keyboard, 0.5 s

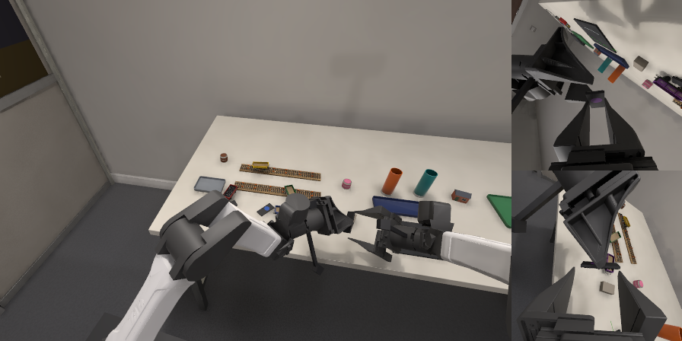R 280 591 437, -57 57 59, 34 -49 80, 75. L 255 586 444, 89 8 45, -38 69 62, 26. Camera 714, 0 66 75, 100 0 0

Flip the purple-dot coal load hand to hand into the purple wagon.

R> a1 r2 w1 k1 j1 L> x4
